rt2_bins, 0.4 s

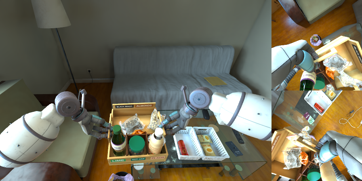R 574 -64 1003, -21 85 -48, 9 -47 -88, 4, tips 20 52 151, 29 75 154, 5 78 154. L 519 197 1006, 19 -86 -47, 11 -46 88, 6, tips 22 -49 152, 31 -74 153, 7 -76 153. Base. Head 8 36. Camera 147 13 1541, 80 11 -59, 14 -99 0

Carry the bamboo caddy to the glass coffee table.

0 128 128 128 128 128 128 255 128 128 128 128 128 128 128 128 128 128 128 128 128 128 128 254 128 128 128 128 128 128 128 128 128 133 125 128 128 128
